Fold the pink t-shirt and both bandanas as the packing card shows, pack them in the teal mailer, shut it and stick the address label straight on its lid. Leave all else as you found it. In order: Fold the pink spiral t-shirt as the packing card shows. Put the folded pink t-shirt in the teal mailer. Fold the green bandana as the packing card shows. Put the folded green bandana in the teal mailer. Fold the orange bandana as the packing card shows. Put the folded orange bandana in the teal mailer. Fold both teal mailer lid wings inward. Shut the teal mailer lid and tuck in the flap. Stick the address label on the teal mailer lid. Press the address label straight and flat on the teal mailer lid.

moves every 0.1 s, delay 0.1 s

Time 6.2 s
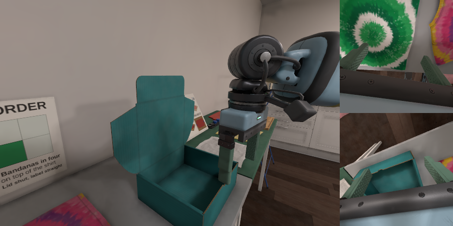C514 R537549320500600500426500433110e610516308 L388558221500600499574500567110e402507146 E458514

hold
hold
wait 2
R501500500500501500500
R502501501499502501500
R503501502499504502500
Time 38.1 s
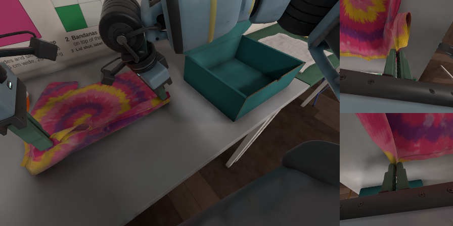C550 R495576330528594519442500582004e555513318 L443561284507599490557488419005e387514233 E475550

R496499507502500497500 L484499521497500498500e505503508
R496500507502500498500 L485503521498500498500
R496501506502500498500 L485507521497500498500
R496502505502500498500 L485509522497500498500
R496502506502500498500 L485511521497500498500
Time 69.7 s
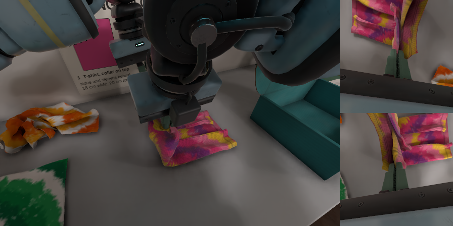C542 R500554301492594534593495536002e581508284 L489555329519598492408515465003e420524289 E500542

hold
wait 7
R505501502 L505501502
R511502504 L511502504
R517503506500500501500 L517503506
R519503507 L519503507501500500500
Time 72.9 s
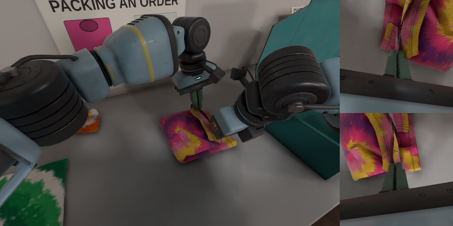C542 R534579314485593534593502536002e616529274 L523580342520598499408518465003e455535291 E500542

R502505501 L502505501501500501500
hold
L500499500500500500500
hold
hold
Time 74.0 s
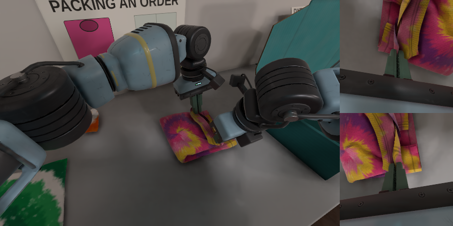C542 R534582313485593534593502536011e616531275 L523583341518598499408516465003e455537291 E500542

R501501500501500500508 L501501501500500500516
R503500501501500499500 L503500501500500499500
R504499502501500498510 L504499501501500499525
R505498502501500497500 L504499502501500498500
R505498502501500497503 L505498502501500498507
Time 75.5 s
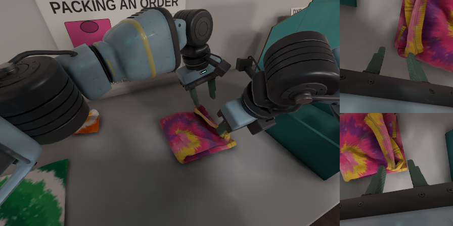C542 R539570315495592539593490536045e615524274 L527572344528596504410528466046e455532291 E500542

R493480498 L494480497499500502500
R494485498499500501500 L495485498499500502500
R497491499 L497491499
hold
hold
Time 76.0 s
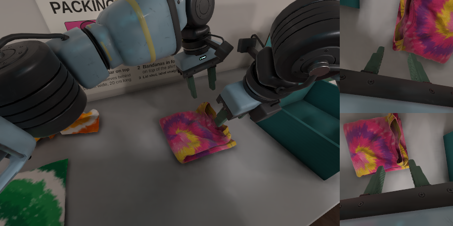C542 R536563315493592538593492536049e613521274 L525565343526597502409525466050e456528290 E500542

hold
hold
hold
hold
hold
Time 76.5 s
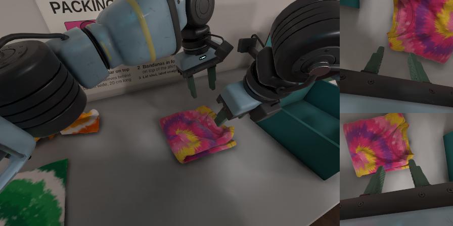C542 R536564315493592538593492536049e614521274 L525565343526597502409525466050e456528290 E500542

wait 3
R490502497500500499503 L490502497499500501503
R479503494500500498504 L480503493497500501504
R469504491500500496500e470488516 L470504491495500501500
R465505490500500495500 L466505488495500501500e462504505
R464506489500500496500 L464507487495500501500e461503504
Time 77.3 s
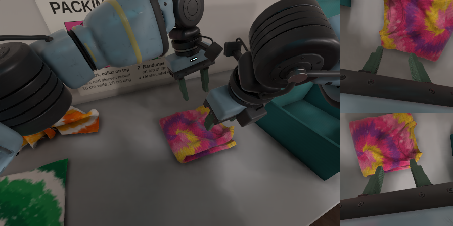C542 R527565312497592538593488536053e602516280 L516566339524597497409522465054e443529292 E500542

R465507489500499496504 L465507487495500501504e464504502
R471508490500499497500 L471508489495500501500e471505500
R477509492500500498500 L478508492497500501500
R485511494 L485511494
R490514496 L490514495
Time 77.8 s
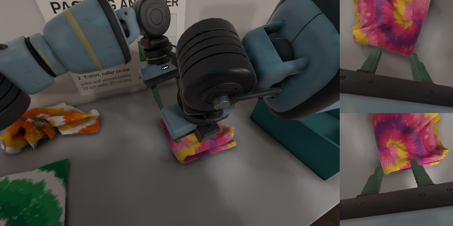C542 R511570307503592538592482536057e585515287 L500571334523597491409518463058e428533292 E500542

R493517497 L493517497
R494519497 L494519498
R496518498 L496519498
R497517498 L497517499
R499515499 L499515500
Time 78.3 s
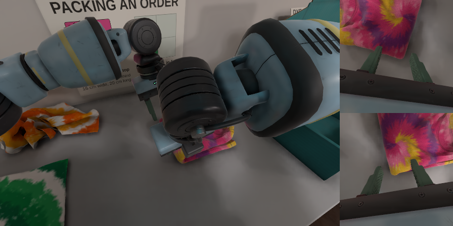C542 R508579306503592538592482536057e582520289 L497580332523597491409518463058e423538292 E500542

R500513499 L500513500
R500512499 L500512499
R500511500 L500511500
R500509500 L500510500
R500509500 L500510500
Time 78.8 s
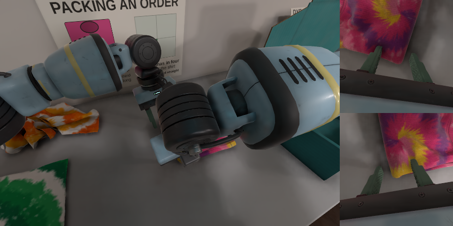C542 R508586305503592538592482536057e582524290 L497587332523597491409518463058e423542292 E500542

R500507500 L500508500
R500505500 L500505500e501499501
R500503500 L500503500
hold
L500503500499500500500
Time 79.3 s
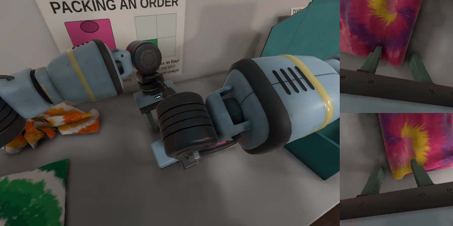C542 R508588305503592538592482536057e581525290 L497589332522597491409518463058e422542292 E500542

hold
hold
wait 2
R500502500499500500497 L500502500500500500497
R501503501499500500492 L501502501500500500492
L502502501
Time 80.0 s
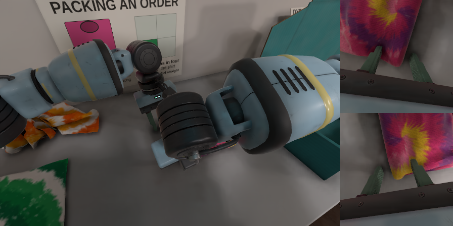C542 R507588305502593538592483536051e582525290 L497589332522597490409517463050e423542292 E500542

R503502502500500500496 L502502501500500500496
L502502501
R503502501500500499495 L503501501500500500495
R503501501 L503501501
R503501502500500500495 L502501501500500500496
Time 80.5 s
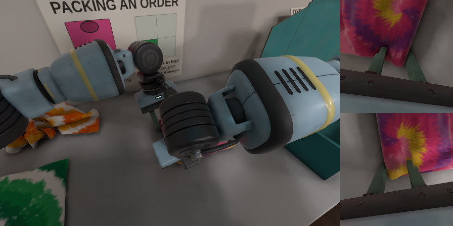C542 R508588306502593538591483536041e582525290 L498589332522597490409517463041e424542292 E500542

R503501502 L503501501
R503501501500500500496 L503500501500500500496
R503500501 L502500501
R503500501500500500496 L502501501500500500495
L502501501
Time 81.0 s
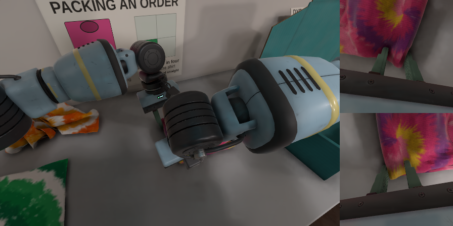C542 R510588306502593538592483536029e584526290 L499589333522597490409517463029e425542292 E500542

R502501501500500500495 L502500501500500500496
R502501501 L502500501
R503501501500500500496 L503501501500500500495
R503501502 L503501501
R502501502500500500492 L502501501500500500493
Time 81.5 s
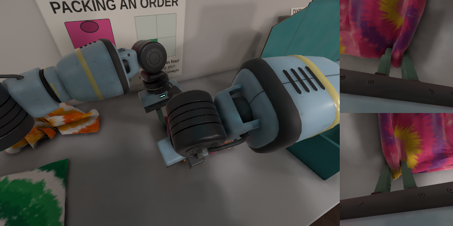C542 R511588307502592538592483536021e585526290 L500589333522597490409518463021e426542292 E500542

R502501501 L502501501
R503501501500500500493 L502501502500500500494
R503501502 L502501502
R503502502499500500495 L502501501500500500494
R502502502499500500495 L501501501500500500494
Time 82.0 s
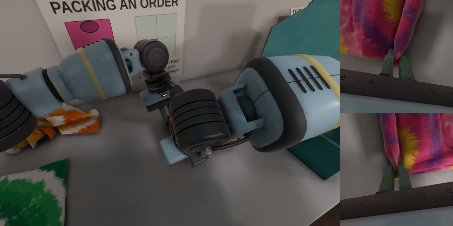C542 R512588307502592538591483537008e586526289 L501589334523597490409518463010e428542293 E500542

R502502501 L501501501500500501495
L501501501500500501495
L501501501500500500495
L500502501
hold
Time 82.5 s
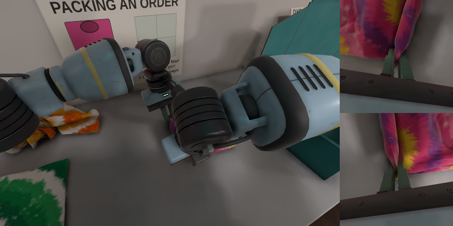C542 R512587307502593538591483537008e587526289 L502589334522597490409517464009e428542293 E500542

R501502501500500499500 L500500501
R503497502e500492498 L502495502
R505490503500500499500e501491497 L505489503500500499500
R507483503501501498500e504489496 L508483504501500498500
R508479504501500498500 L510479504501500498500
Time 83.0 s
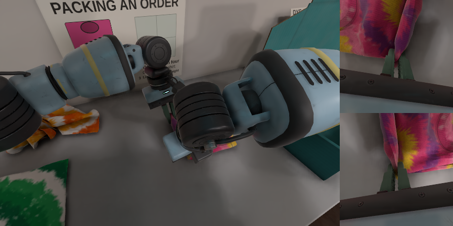C542 R514584308504592539591481536007e588522288 L504585335524597491409519464009e430540293 E500542

R509476504501500498500 L510476504501500498500
R509473505501500497500 L510473504501500497500
R508474504501500497500 L507474503501500497500e507485500
R507475504501500497500 L505475503501500497500
R507476504501500497500 L504476502501500497500
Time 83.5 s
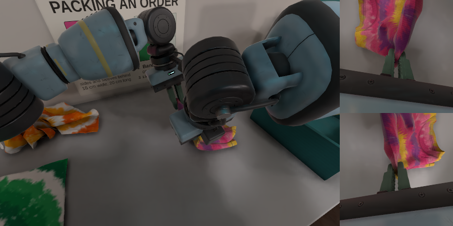C542 R518570310508591540590476536007e590515285 L508571337528596492410524464009e434533292 E500542

R507476504501499497500 L502476501501499498500
R507476503501498498500 L501476501501498498500
R507476503501497498500e505486492 L502475501501497497500
R506476504501497497500 L501476501501496497500
R505476504501496497500 L501475501501495498500
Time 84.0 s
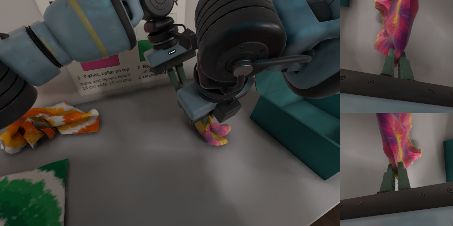C542 R522557312511590542587471539007e592509281 L509558337533594495413529461009e435528292 E500542

R505477503501495497500 L501477501501495498500
R505477503502494498500 L501477501502494497500
R503478503502494498500 L501479501502494497500e494488496
R502480502502494497500 L500480501502494497500
R500482502502493496500 L499481501502493497500
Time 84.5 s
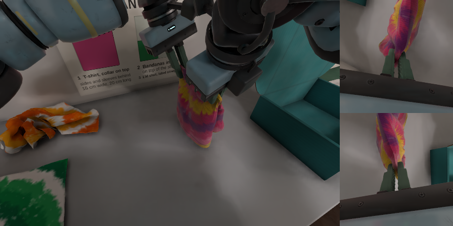C542 R524544313510588546581466548007e594504278 L509546338537593502419534453009e433521290 E500542

R499482503503492496500 L498482500502492496500
R499483503503491496500 L495483498503491496500
R499483504503490496500 L491483497503489496500
R498483505503489496500 L489483497503487496500
R497484506503488495500 L488484496504487496500
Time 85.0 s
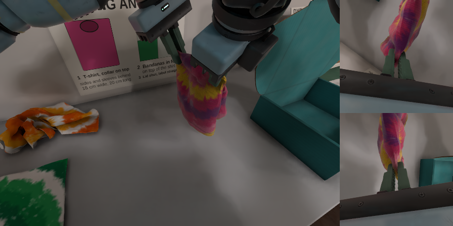C542 R524535315508585552569458559007e594501276 L506536337542590515431542440009e425518288 E500542

R497486506503487495500 L487485495504487496500
R497486506503486495500 L486486495504486496500e476490491
R497486506504486496500 L486486495504486496500
R497487506504487496500e502506503 L486487495504486496500
R497489506503487496500e501509505 L487489495503486497500
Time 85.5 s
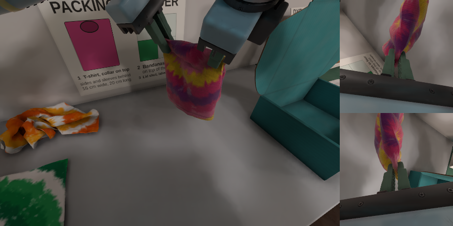C542 R522528318501581558548449571007e595501276 L498529334542585533452551429009e413514284 E500542

R496491507502488496500e501504502 L488490496503487497500
R496491506503489496500 L490490496503488497500
R496491506503489497500 L490490496503488498500
R495491507504488497500 L491491496504487499500
R495492508504488497500 L491492495504487499500
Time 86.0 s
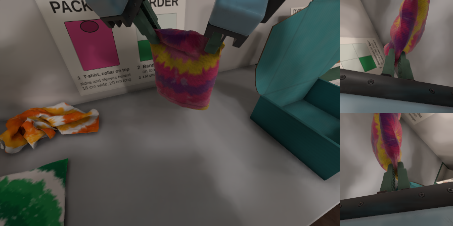C542 R520522322494578562528442576007e596502276 L493524332536580547472558423009e407510280 E500542

R494492507504488498500e502508504 L491492495504487499500
R494492507504488499500e501513507 L491492495504487499500
R494493507504488499500e501511506 L492493495504488499500e498495496
R494494507503489499500 L492493495504488500500e500500500
R494494506503490499500 L492494496503489500500
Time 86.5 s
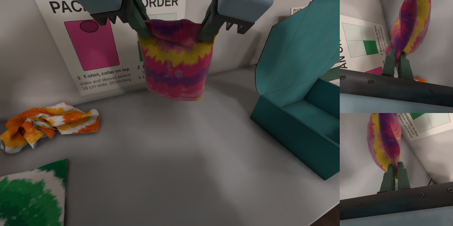C542 R516518325482574564509436576007e596507278 L488520329525576561491564424009e405506277 E500542

R495495506503491499500 L494495496503491500500
R496496504503493499500 L495495496502493499500
R497497503502495499500 L496496497502494499500e501501501
R498498502 L498498499501496500500
hold
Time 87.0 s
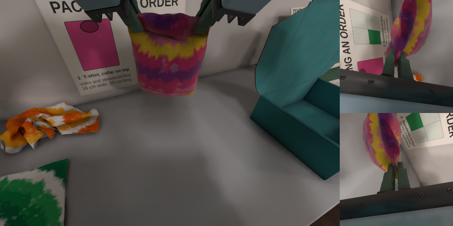C542 R514516328476572565500433574007e597508279 L486518327517573566500567426008e406506277 E500542

hold
hold
hold
hold
hold
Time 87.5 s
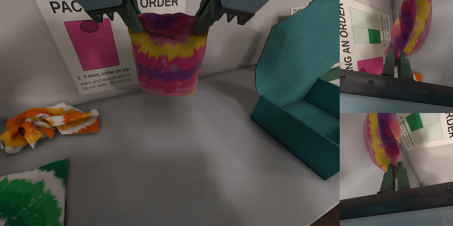C542 R514516328476572565500433574007e597508279 L486518327517573566500567426008e406505277 E500542

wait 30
B499498502
B497494504
B494490508
B492486511
B490482514
B488478516
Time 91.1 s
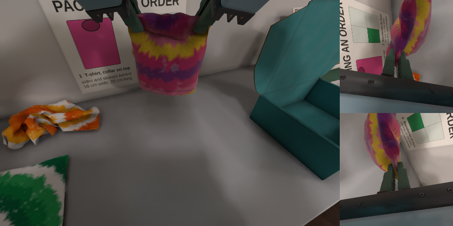C542 R514516328476572565500433574007e597508279 L486518327517573566500567426008e407505276 E500542

B486475519
B484472522
B483469524
B482467526
B481465527
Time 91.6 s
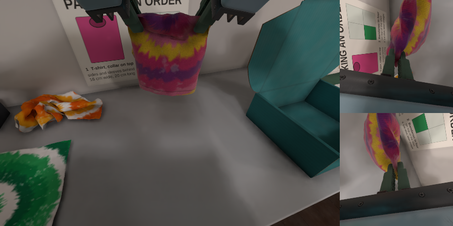C542 R514516328476572565500433574007e598508279 L486518327517573566500567426008e407505275 E500542

L500500500 B480463528
B479462529
B479461530
B479461531
B479461531
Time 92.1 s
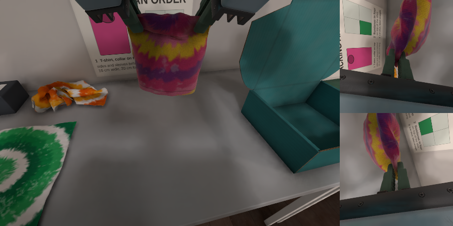C542 R514516328476572565500433574007e598508279 L486518327517573566500567426008e407506275 E500542

B479462530
B480463528
B481464527
B482466526
B482469525
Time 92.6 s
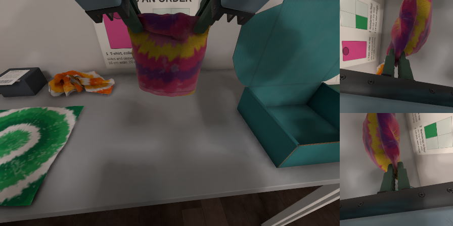C542 R514516328476572565500433574007e598508279 L486518327517573566500567426008e407506275 E500542

B484472522
B486474520
B488477517
B489481515
B491485512
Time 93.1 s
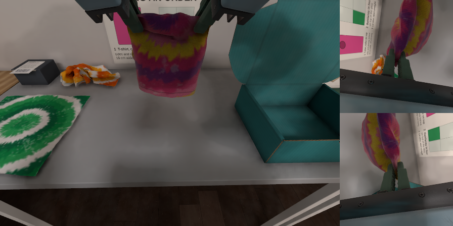C542 R514516328476572565500433574007e597508279 L486518327517573566500567426008e406505276 E500542

B494489509
B496493505
hold
B500498501
B500496500
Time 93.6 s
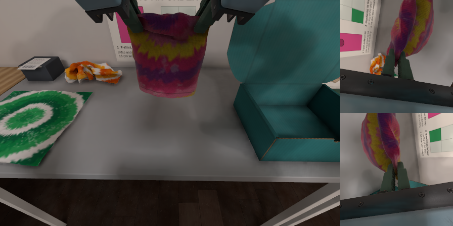C542 R514516328476572565500433574007e597508279 L486518327517573566500567426008e406505277 E500542

B500492500
B500488500
B500485500
B500482500
B500479500
